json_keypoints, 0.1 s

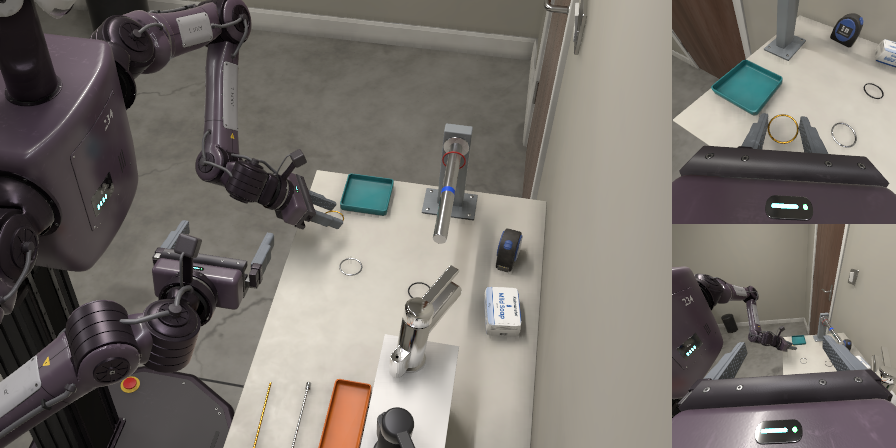R 376 -142 439, 1 98 -21, 100 -1 2, 110. L 420 311 44, 72 34 -61, 44 -90 2, 45. Camera 703 -902 1303, -15 68 -72, 98 21 -1
{"right": {"points": [374.5, -259.0, 464.7, 310.9, -141.2, 437.9, 440.9, -142.4, 440.0]}, "left": {"points": [334.5, 270.1, 117.3, 434.7, 281.8, 44.7, 406.1, 339.7, 43.3]}}

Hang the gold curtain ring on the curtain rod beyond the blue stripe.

{"right": {"points": [373.1, -259.1, 464.9, 309.7, -141.3, 438.1, 439.6, -142.5, 440.3]}, "left": {"points": [345.8, 264.0, 147.5, 445.2, 273.5, 74.6, 418.7, 325.6, 69.0]}}
